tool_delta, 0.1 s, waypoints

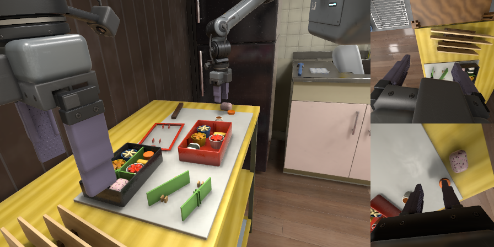R 133 340 991, 0 100 0, 70 0 71, 41. L -131 128 209, 0 100 0, -78 0 62, 94. Base. Camera 1279, -3 41 91, 100 8 0

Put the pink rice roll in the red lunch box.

R517541502500500485500 L500500500500500501500 B500500500
